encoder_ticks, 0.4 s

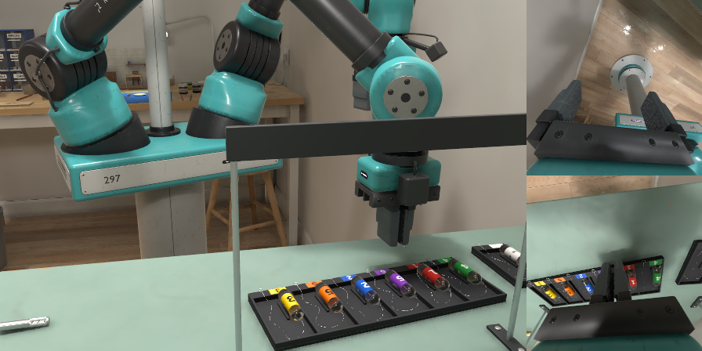R joints -29 66 80 -23 47 -120, 669 104 54, -1 0 -100, 23 97 0, 6. L joints -2 15 139 -39 33 37, 420 299 182, 0 0 -100, 0 -100 0, 94. Camera 1114 -333 329, -84 45 -31, 47 88 -1
1714,2798,2955,1782,2586,687,6,2028,2219,3633,1599,2419,2465,94

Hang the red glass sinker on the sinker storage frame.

1687,2765,2914,1788,2646,926,7,2028,2219,3633,1599,2419,2464,94
